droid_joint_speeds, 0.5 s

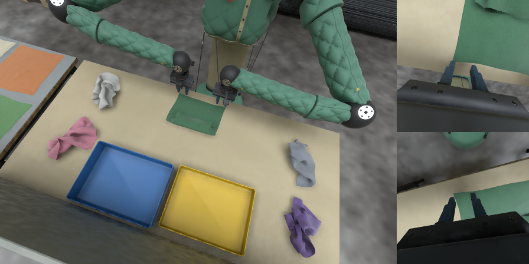R joints 78 51 -108 140 64 -79 93, 447 -152 38, 0 0 -100, 1 100 0, 36. L joints 65 41 -94 137 62 -90 96, 448 67 39, 0 -1 -100, -1 -100 1, 36. Torso joints 719. Base. Camera 988 84 847, -39 -9 -92, -31 95 4

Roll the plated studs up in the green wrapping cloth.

[-0.07, -0.02, -0.02, -0.06, -0.08, 0.03, -0.01, 0.67, -0.05, 0.00, -0.03, -0.05, -0.07, 0.04, -0.04, 0.67, 0.000, 0.000, 0.000, 0.000]
